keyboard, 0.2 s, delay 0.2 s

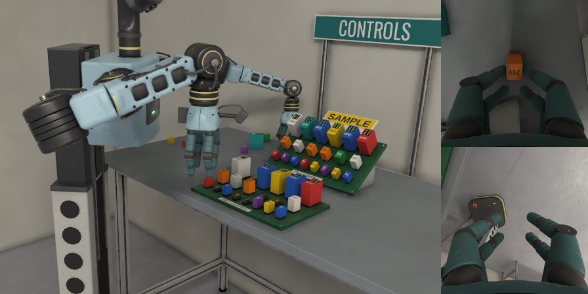R -29 319 928, 0 100 0, -16 0 -99, 36, tips 18 -26 131, 19 26 131, -19 26 131, -19 -26 131. L 288 504 1749, 3 99 -14, 98 0 18, 19, tips 18 17 132, 19 -18 132, -19 -16 131, -19 16 131. Base. Camera 541, 1 28 96, 100 -2 0

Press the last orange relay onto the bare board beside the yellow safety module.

R> x1 L> x18 thumb 0 -11 -8 index 0 16 -14 middle 0 15 -13 ring 0 -15 -12
